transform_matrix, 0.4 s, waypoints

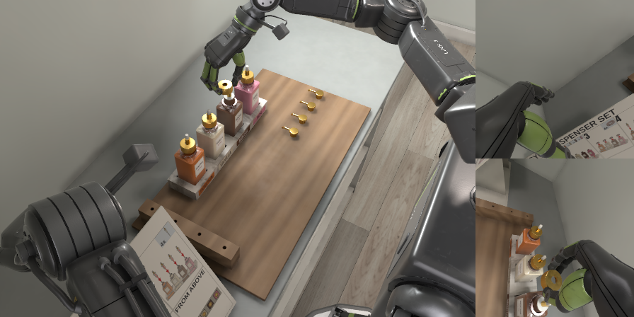R 580 -200 226, -1 1 -100, 52 85 0, 28, tips 15 27 124, 24 68 125, 7 70 125, -10 43 56, -22 42 51. L 467 354 412, 0 0 -100, -100 0 0, 96, tips 15 12 123, 21 -106 124, 4 -106 125, -13 -107 122, -28 -104 102. Base. Camera 158 455 920, 32 -54 -78, -86 -51 -1
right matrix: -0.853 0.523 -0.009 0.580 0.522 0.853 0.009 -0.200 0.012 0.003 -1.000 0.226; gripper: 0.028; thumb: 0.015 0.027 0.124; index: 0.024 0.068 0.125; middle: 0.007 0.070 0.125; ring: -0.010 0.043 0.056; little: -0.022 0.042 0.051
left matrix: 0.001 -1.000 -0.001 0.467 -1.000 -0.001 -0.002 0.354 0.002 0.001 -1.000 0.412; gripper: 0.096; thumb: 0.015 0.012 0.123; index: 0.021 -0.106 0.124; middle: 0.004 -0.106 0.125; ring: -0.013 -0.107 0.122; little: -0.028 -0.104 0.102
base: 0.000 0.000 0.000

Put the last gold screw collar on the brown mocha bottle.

right matrix: -1.000 -0.011 -0.008 0.594 -0.011 1.000 0.005 -0.228 0.008 0.005 -1.000 0.228; gripper: 0.013; thumb: 0.016 0.043 0.119; index: 0.023 0.061 0.123; middle: 0.006 0.062 0.122; ring: -0.010 0.044 0.056; little: -0.021 0.041 0.051
left matrix: 0.001 -1.000 -0.001 0.467 -1.000 -0.001 -0.003 0.355 0.003 0.001 -1.000 0.411
